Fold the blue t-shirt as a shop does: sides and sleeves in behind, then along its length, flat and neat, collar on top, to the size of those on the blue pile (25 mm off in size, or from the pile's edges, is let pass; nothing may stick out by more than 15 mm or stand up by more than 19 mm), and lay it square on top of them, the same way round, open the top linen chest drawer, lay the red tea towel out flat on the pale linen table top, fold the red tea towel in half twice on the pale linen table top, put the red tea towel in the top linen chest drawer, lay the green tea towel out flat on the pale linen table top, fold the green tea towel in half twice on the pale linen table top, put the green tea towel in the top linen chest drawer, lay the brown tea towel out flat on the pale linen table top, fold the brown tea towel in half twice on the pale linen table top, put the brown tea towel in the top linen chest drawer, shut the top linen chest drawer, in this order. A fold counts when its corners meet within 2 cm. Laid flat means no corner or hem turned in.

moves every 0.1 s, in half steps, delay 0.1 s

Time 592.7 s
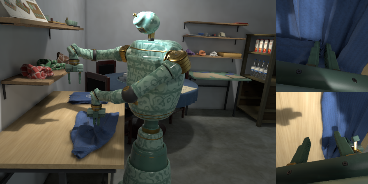C515 R396584593500600500593500537055e416541662 L440648561500600500600500503009e493575514

hold
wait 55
L503484497
L504468493
L504460490500500500495
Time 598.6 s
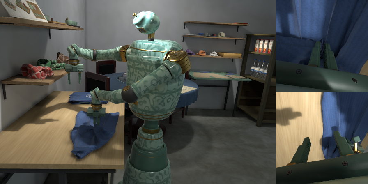C515 R396584593500600500593500537055e416541662 L440645560500600500600500503008e492574512

L501458490
L503458491
L503458491
L504460490
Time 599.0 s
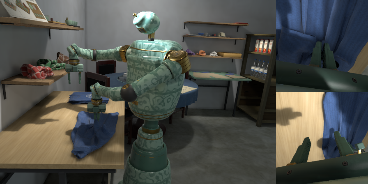C515 R396584593500600500593500537055e416541662 L441636558499600500600501503005e491571507

L504462490
L503474494
hold
hold
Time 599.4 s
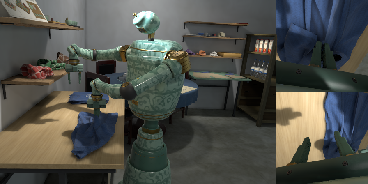C515 R396584593500600500593500537055e416541662 L441631557500600500600500503005e491568505

L501500501
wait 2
L501500501500500500511
hold
L500500500500500500520
